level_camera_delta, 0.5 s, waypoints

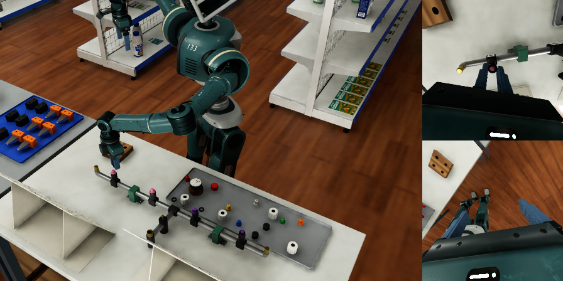R -381 901 1747, 0 100 0, -44 0 90, 110. L -360 1149 1213, 0 100 0, 57 0 -82, 20. Base. Camera 2127, 1 65 76, 100 -1 0

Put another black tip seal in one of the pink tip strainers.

R500500500 L491507494500500500496 B500500500
